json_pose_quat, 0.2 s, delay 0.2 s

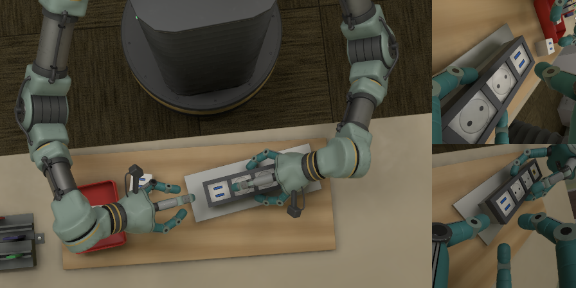R 553 -136 119, -5 80 -60, 84 36 40, 40, tips 0 -28 147, 24 14 147, -24 14 147. L 544 17 77, 5 -79 -61, 5 -61 79, 72, tips 0 49 147, 34 -24 145, -34 -24 145. Base. Camera 556 -69 1354, -9 2 -100, 19 98 1
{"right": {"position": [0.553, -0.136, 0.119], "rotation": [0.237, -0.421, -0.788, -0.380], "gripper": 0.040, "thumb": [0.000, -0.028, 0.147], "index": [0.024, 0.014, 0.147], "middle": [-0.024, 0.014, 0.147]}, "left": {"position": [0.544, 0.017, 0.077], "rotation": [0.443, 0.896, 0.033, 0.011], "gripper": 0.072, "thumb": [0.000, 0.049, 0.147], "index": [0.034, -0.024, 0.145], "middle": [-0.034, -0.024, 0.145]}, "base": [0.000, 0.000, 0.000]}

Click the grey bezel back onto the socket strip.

{"right": {"rotation": [0.237, -0.422, -0.789, -0.380]}, "left": {"position": [0.544, 0.020, 0.074], "rotation": [0.440, 0.897, 0.036, 0.010], "gripper": 0.077, "index": [0.034, -0.032, 0.146], "middle": [-0.033, -0.030, 0.146]}}
